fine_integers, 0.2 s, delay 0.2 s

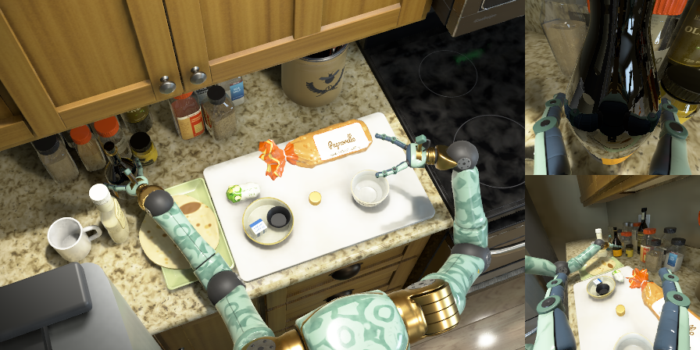R 375 -214 266, 41 91 -7, 91 -41 -4, 83, tips 0 -50 96, 0 49 97. L 640 332 81, 85 38 -36, 41 -91 -1, 83, tips 0 50 97, 0 -49 97. Camera -185 226 1477, 44 -14 -89, -34 -94 -2
37479,-21447,26600,-15887,-9799,-14418,8320,0,-4950,9645,0,4899,9687,63958,33245,8146,-23540,-4931,-16185,8320,0,4952,9653,0,-4885,9660

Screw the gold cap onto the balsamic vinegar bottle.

37474,-21428,26608,-15887,-9810,-14425,8320,0,-4950,9645,0,4898,9687,64003,33337,7039,-23654,-4933,-16018,8320,0,4945,9657,0,-4914,9649
